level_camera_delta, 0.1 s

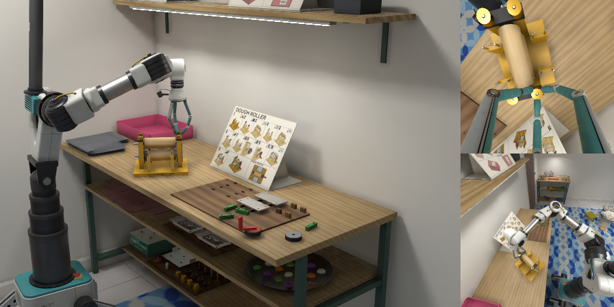R -240 693 2593, 0 100 0, 62 0 78, 19, tips 0 -16 199, 14 8 199, -14 8 199. Base. Camera 1663, 0 29 96, 100 1 0

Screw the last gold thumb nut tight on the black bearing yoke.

R501500500500576500485t500514495i481492493m517488493 B500500500
